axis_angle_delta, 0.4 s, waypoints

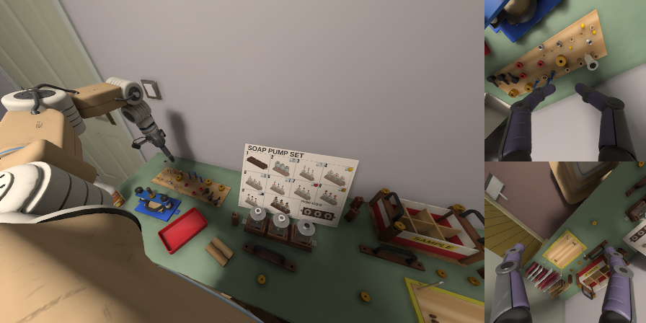R 282 -314 356, 0 0 -100, 50 87 0, 126, tips 0 -74 146, 0 74 147. L 327 648 149, 18 -4 -98, 19 98 -1, 31, tips 0 24 146, 0 -23 146. Base. Head 38 42. Camera 89 53 622, 59 45 -67, 61 -79 0

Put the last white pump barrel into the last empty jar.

right position: 0.0 0.0 0.0; thumb: 0.0 0.0 0.0; index: 0.0 0.0 0.0
left position: -0.4 6.0 -2.3; rotation: 0.12 -0.03 0.99 5.2; gripper: 3.1; thumb: 0.0 0.0 0.0; index: 0.0 0.0 0.0
base: 0.0 0.0 0.0
